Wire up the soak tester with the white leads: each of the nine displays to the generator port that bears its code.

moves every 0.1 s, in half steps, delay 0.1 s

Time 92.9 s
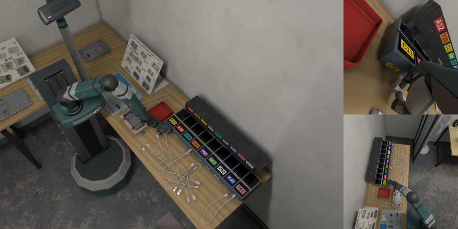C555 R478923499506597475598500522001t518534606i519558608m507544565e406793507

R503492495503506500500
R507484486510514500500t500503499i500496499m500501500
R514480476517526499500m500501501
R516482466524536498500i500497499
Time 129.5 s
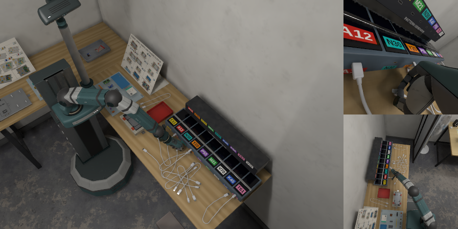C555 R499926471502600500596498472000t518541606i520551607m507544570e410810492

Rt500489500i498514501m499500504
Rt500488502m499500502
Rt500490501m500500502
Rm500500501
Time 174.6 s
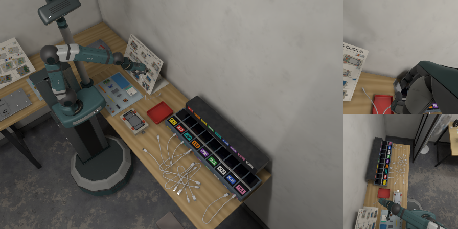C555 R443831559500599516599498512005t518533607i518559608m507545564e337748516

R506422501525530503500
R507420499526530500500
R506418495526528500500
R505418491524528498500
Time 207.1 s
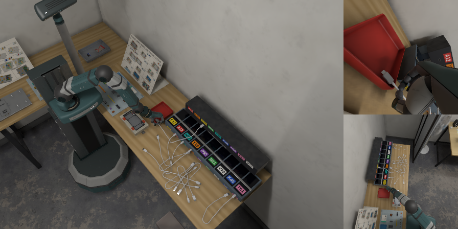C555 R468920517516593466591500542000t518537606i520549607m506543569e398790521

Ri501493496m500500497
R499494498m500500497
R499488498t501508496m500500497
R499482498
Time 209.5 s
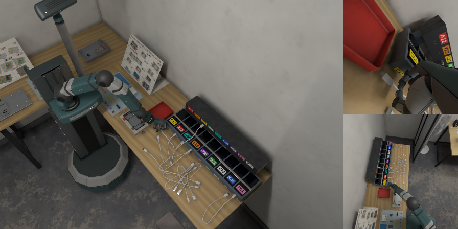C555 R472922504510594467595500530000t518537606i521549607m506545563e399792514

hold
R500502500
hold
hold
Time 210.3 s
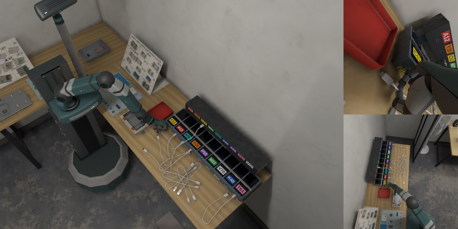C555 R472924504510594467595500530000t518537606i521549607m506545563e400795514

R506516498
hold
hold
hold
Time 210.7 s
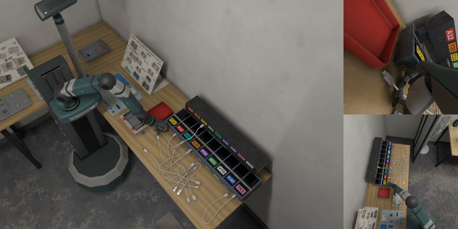C555 R473927504510594467595500530000t518537606i521548607m506545563e401797514

Rt500506497i500495497
Rt500504498i499497498
Rt500500499i499504500m500499504
R500500500t499493500i498513501m500499508
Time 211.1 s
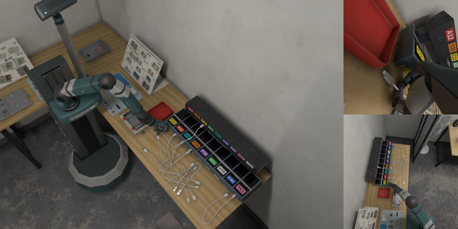C555 R473927504510594467595500530000t518537606i520549607m506545563e401797514

Rt500491501i498517501m500499507
Rt500491501i498515500
Ri499507500m500500502
Rt500498500m500500504
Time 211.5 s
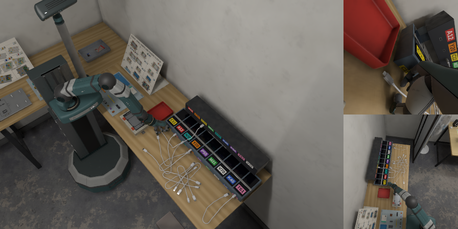C555 R473927504510594467595500530011t517528607i517565607m506543570e402798514

hold
Ri500502501
hold
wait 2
R498500501506506501500
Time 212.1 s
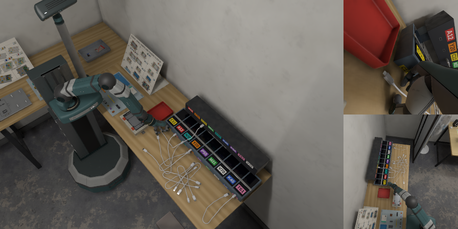C555 R473927504510594467595500530012t518527607i518566608m506543574e402798514

R498500504510512500500
R497498505515518503500
R495498507521522504500
R495498507523526502500
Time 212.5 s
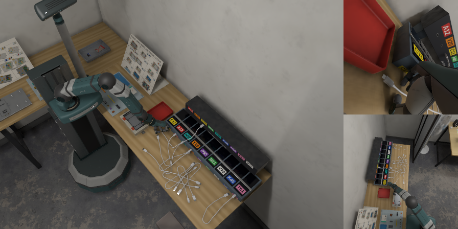C555 R472927505506597475598499521013t518527607i517567608m506543574e401797514

R494500508524528504500
R492500509521526504500i500499500
R493498514520522502500
R491500518516518500500
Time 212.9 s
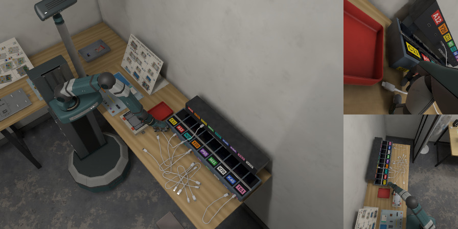C555 R471927507501599489600499502013t518527607i517567608m506543574e401796514

R491500520513512500500
R489502522510510500500
R491502520508508501500
R495502512506506501500
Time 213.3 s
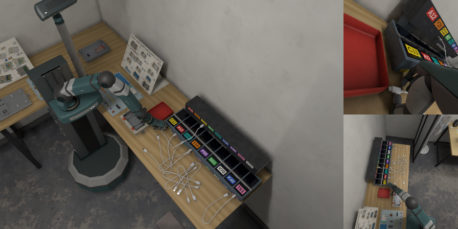C555 R469927512500600499600500492013t518527607i517567608m506543574e401795516

R498504507
hold
R498502501500500500500
hold
hold
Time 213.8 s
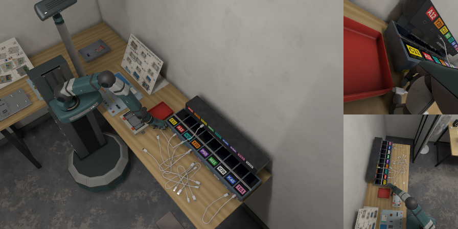C555 R468927513500600500600500490013t518527607i517567608m506543574e401796516

Rt500505500i500495500
hold
Ri501495500
Ri501495500
Rt500502500i501495500
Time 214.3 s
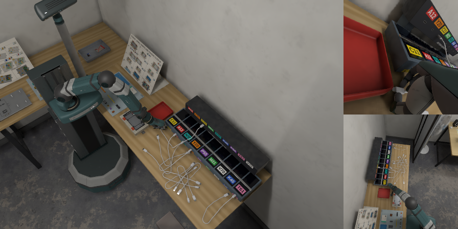C555 R468927513500600500600500490006t518531607i518562608m506543574e401796516

Rt500498500i500495500
Rt500499499i500499499
Rt500503498i500497498m500500498
Rt501508496i501495497m500500497
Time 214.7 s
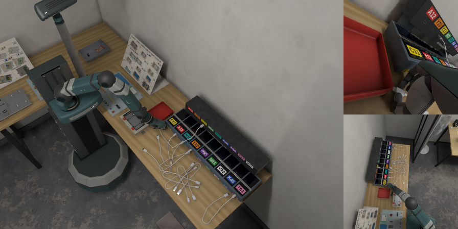C555 R468928513500600500600500490005t518531606i518558607m506543574e401796516

Ri501494497m500500497
Rt501507497i502492496m500500497
R497496497t500506498m500500497
R496492495m500500497
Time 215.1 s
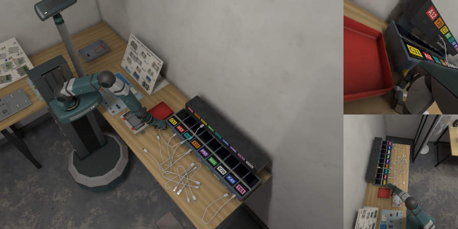C555 R468928513500600500600500490001t518534605i519557607m507544570e401796516

R495484497t500506498i501491496m500500497
R496480498m500500497
R497480497
R500486497m500500497
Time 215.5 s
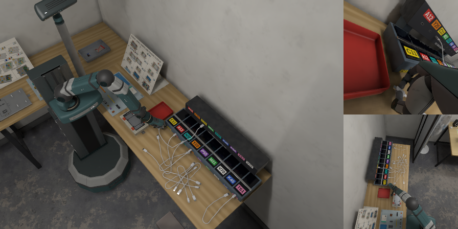C555 R467924513500600500600500490001t518535605i519557608m507544566e400793516

R500494500
hold
Rm500501498
hold
hold
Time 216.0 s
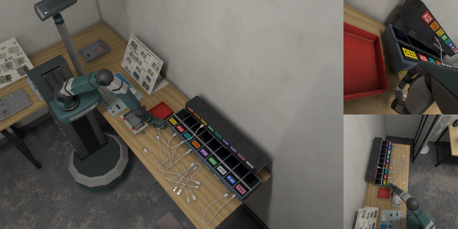C555 R467923513500600500600500490001t518535606i519556608m507544563e399792516

hold
R501500494504506499500
R504500489509512498500t500505498i501493495
R508502481513522497500
R511504476517528496500t500504499i501494496
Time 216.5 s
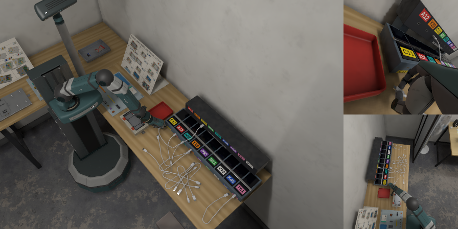C555 R468923512501600502599500486001t518535606i519556608m507545563e399792515

R513506471521534494500
R513508471524538491500
R509512480525538490500
R505512488525536487500t500504498
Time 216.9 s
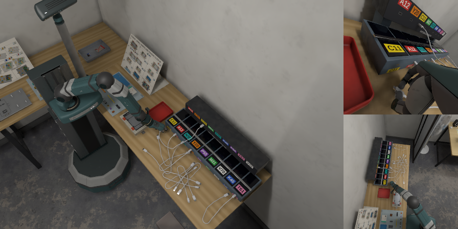C555 R471924507507598516593499463001t518534606i519556608m507545563e400794512

R505512496527536483500
R501510502531538477500
R498510504533538471500
R498508504536538468500
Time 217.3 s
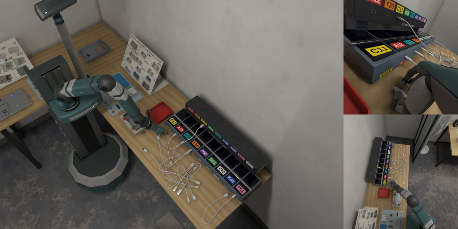C555 R472926507524592531580499440001t518534606i520556607m507545563e401798510

R498508504533532471500
R501506504527526473500
R501506504519516479500
R500506503514510486500
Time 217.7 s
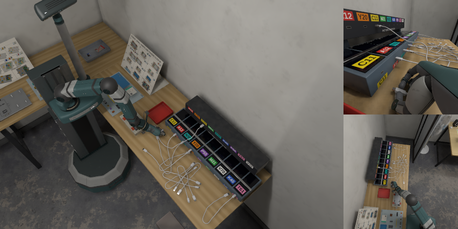C555 R473926508551575542564500423002t517534606i520556607m507545563e404804510

hold
hold
R500506503500500500500
hold
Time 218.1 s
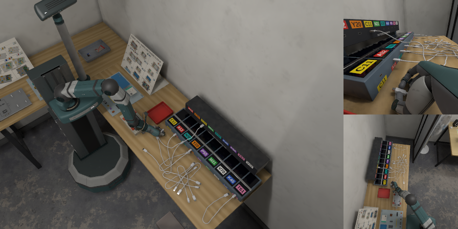C555 R474926508558569543560500420002t517534607i520556607m507545563e404806510

hold
Rt502504498i500495498
hold
hold
hold
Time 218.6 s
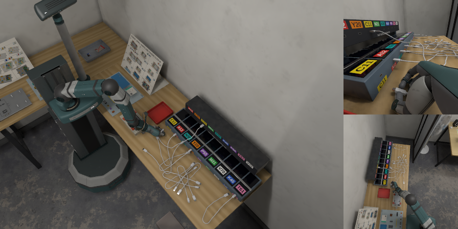C555 R474926508558569543560500420002t517534607i519557607m507545563e404806510

hold
hold
hold
hold
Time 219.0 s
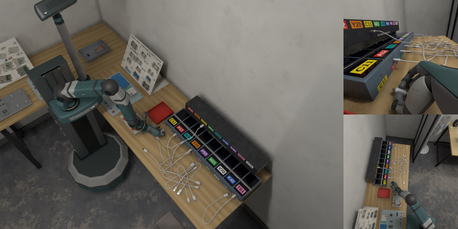C555 R474926508558569543560500420002t517534607i519557607m507545563e404806510

hold
hold
R498504501497496505500
R498504501492494509500
hold
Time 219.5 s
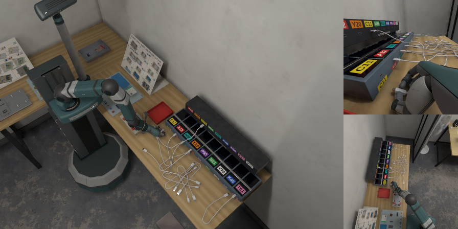C555 R474926508557570543560500420002t518534607i519557607m507545563e404806510

hold
hold
R500500500500500500500
hold
